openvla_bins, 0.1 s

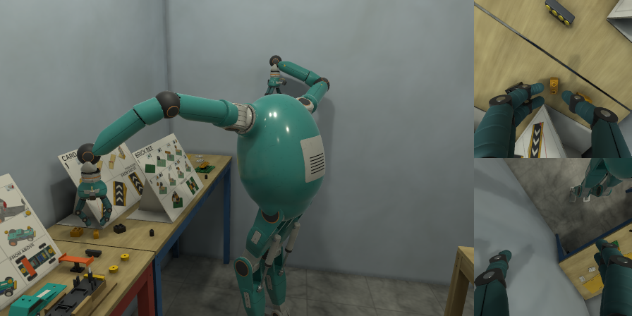R 219 -333 2008, -2 97 25, -65 17 -74, 126, tips 0 -75 146, 12 74 147, -12 74 147. L -482 214 1143, -2 97 25, -94 7 -34, 27, tips 0 22 146, 12 -22 146, -12 -21 146. Base. Camera 568, 2 -97 -26

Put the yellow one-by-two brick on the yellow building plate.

128 128 128 128 128 128 255 128 128 128 128 128 128 128 128 128 127 133 129 127 126 127 54 128 128 128 128 128 128 128 128 128 128 128 128
